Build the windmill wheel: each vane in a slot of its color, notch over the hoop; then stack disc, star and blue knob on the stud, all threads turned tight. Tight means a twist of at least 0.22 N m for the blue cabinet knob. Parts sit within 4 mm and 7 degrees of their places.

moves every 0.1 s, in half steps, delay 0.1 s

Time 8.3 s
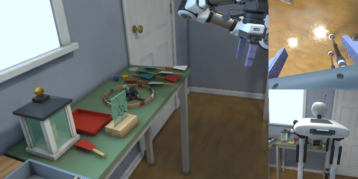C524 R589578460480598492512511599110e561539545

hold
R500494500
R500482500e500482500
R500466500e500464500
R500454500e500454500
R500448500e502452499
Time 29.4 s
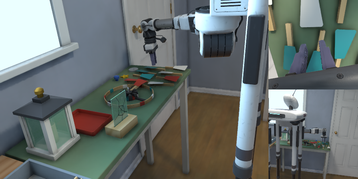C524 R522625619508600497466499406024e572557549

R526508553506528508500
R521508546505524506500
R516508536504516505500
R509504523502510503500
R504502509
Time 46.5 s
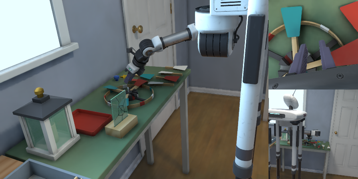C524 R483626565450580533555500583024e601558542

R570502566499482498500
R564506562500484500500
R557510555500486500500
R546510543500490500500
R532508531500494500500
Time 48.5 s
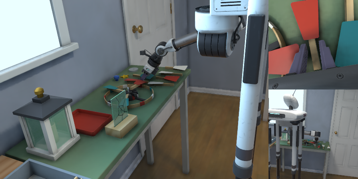C524 R499639589446581522539500592024e607560539

hold
R500500500500500500476
hold
hold
hold
hold
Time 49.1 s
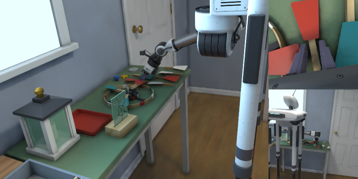C524 R499639589446581522538501592020e607560539

hold
R500498500
R500486500
R499468498
R486450488500494500500
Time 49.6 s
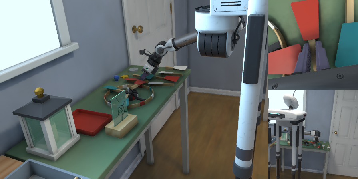C524 R499637589446581522538501592011e607559539

R470442472500488500500
R449456450500482500500
R434478429500480500500
R428492417500480500500
R428498414500480500500
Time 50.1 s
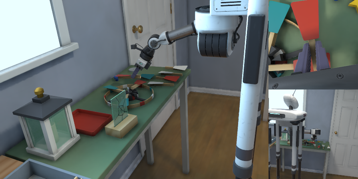C524 R486627576443581514525500597011e603553541

R432502413500478500500
R438506411501476502500
R447510413501478502500
R455512421500480500500
R468510442500484500500
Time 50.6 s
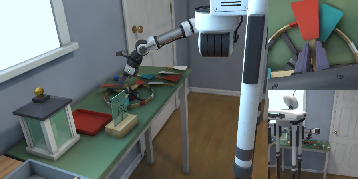C524 R469628553441581503505499600011e591554545

R479508461498490501500
R492504481
R498500494500498500500
hold
hold
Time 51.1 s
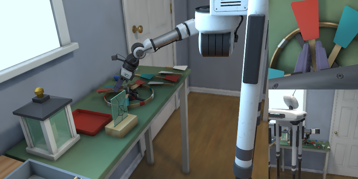C524 R466629545441581499498500600011e587555547

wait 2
R501508502
R500518503
R498522501
R500522500
R502518499
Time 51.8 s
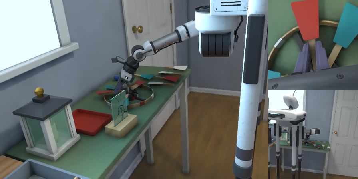C524 R465633546441581499498500600011e586557547

R501516502
hold
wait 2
R500502500500500500513
hold
hold
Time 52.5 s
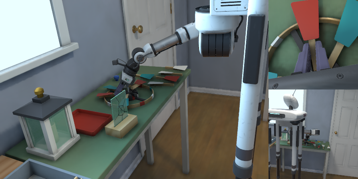C524 R466636546441581499498500600011e586559547

hold
hold
hold
R503492500
R510478500
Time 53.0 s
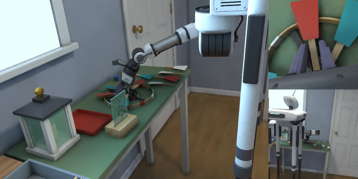C524 R466636546441581499498500600024e586559547

R521466512500502500500
R533458535500506500500
R542464561500514500500
R546478585500524500500
R549490598500530500500
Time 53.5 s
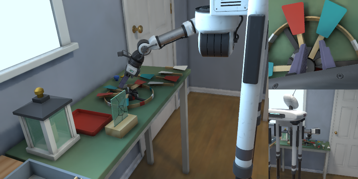C524 R474627555441581504506500600024e593553545

R551496601500530500500
R551498601500532500500
R551500601501532502500
R551502601501532502500
R551504601500532500500
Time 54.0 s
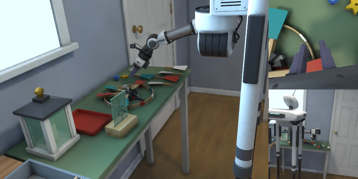C524 R489626586445580522537500593024e603553541

R550504597500530500500e502496499
R546508588500526500500
R537508572500520500500
R526508550502514499500
R514508529503508500500
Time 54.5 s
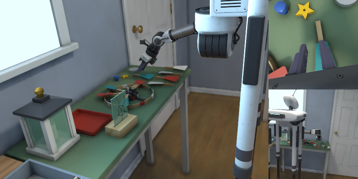C524 R500628606450581532556501583024e603554541

hold
hold
hold
R494512505
R485526511
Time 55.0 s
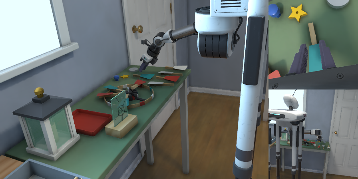C524 R501629608451580535558500582024e603554541

R476538515
R473542517
R478536514
R484524509
R494512505
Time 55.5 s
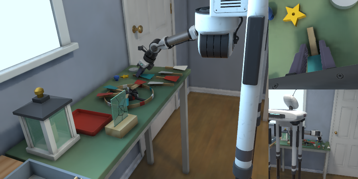C524 R495638612451580534557500582024e595561544

hold
hold
R500500500499500498500
hold
hold
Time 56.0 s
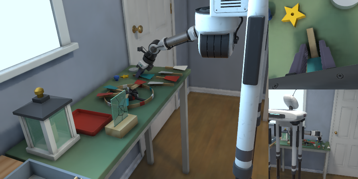C524 R495639612452581534558500582024e594562544

R500500500500500500476
hold
hold
hold
hold
hold
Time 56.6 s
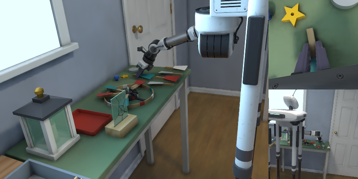C524 R495639612452581534558500582011e594562544

R500498500
R500486500
R500472497
R500458483500494500500
R499452464500484500500
R499460444500476500500
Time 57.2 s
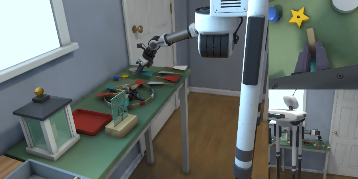C524 R495632610450581533555500584011e596559544

R499476430500470500500
R501488426498466501500
R500494428498464501500
R500496431500464503500
R500498431500466500500
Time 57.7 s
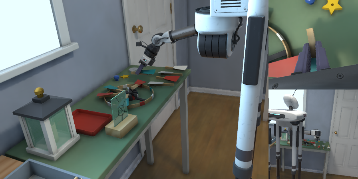C524 R495627591443580517528500596011e605557540

R501500430500466500500
R501500430500466500500
R502500432498466501500
R502502432498466501500
R501504430500466500500
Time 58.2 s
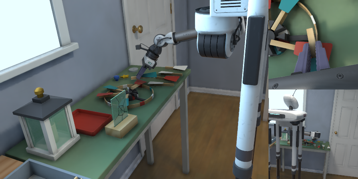C524 R495627572440580498496500600011e610561537

R502504427500466500500
R502506432500468500500
R503508439500472500500
R502508452500480500500
R503508466499488498500
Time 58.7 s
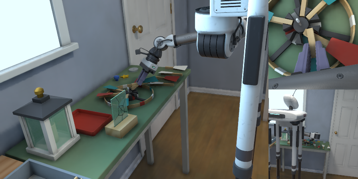C524 R496629554443580481468499595011e613565536

R502506482499494498500
hold
hold
R500516500
R500526500
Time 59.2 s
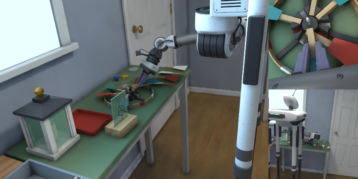C524 R496629551443580479464499593011e613566535

R502536499
R500542500
R497542500
R498540501
R498542501
